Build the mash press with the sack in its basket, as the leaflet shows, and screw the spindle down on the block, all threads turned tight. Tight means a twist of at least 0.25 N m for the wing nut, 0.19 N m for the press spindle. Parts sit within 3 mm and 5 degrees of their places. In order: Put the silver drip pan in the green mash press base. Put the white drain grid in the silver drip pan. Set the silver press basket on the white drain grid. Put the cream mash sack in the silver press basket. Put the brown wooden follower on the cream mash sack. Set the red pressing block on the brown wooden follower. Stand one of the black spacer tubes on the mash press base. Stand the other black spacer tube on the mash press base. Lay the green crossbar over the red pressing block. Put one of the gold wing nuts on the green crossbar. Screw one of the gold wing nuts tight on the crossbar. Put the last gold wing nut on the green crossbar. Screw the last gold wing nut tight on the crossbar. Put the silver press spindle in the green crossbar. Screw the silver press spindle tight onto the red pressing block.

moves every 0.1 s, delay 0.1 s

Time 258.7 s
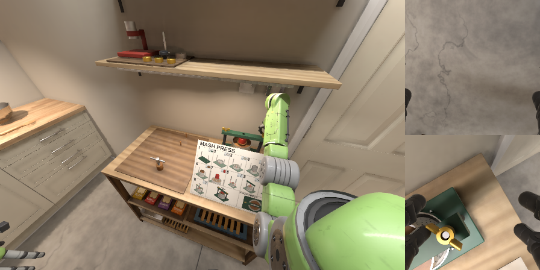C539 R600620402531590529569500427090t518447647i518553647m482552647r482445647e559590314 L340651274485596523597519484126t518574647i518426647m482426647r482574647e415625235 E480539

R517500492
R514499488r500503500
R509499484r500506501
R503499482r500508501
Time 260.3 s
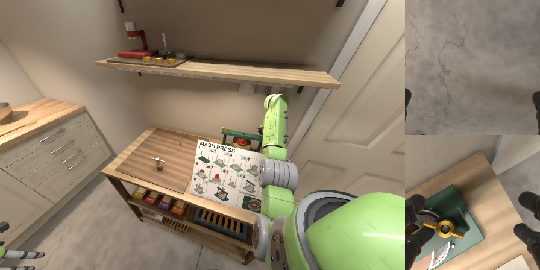C539 R598620402532590530569500427090t518447647i518553647m482552647r482448647e558591313 L340651274485596523597519484126t518574647i518426647m482426647r482574647e415625236 E480539

R519499498r500496499
R517499492r500500499
R513498487r500503501
R509499483r500506501
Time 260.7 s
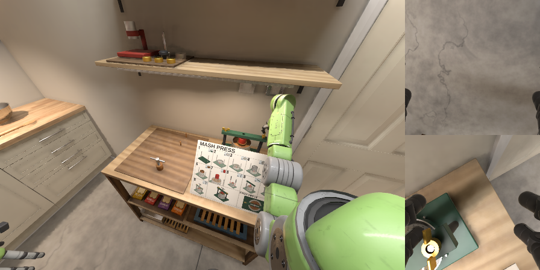C540 R605620401532590530569500427090t518447647i518553647m482552647r482439645e562590313 L340651273485596523597519484126t518574647i518426647m482426647r482574647e415625235 E480539

R501499482r500508502
R495499482r500511501
R492499487r500511501
R491500491r500511501
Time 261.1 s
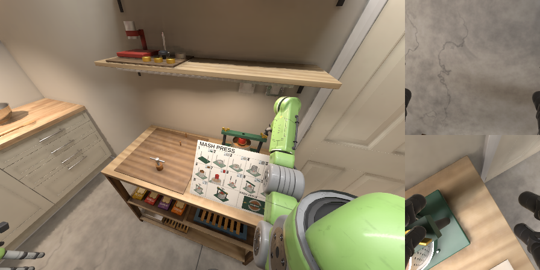C540 R605620394532590531568501426090t518447647i518553647m482552647r482443646e561593308 L340651273485596523597519484126t518574647i518426647m482426647r482574647e414625235 E480539

R492501495
R494501498r500503500
Rr500501500
Rr500499500
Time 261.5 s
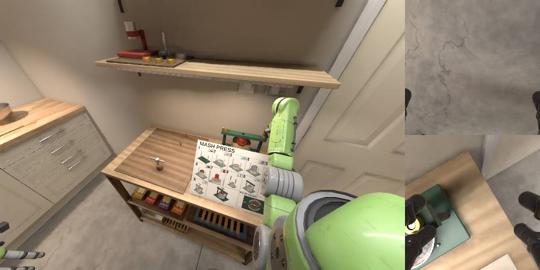C539 R603620393532590530568501427090t518447647i518553647m482552647r482452647e560594307 L340651274485596523597519484126t518574647i518426647m482426647r482574647e415625236 E480539

R499501499r500497500
Rr500496500
Rr500495500
Rr500495500
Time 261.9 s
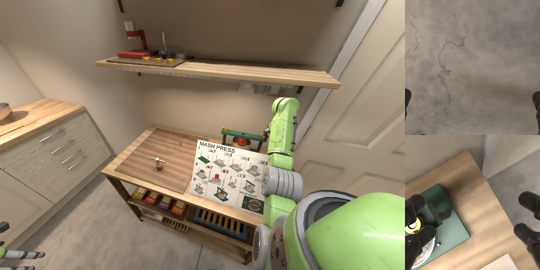C539 R603620393532590530568501427090t518447647i518553647m482552647r482452647e560594307 L340651274485596523597519484126t518574647i518426647m482426647r482574647e414625236 E480539

Rr500494500
hold
Rr500493500
Rr500493499
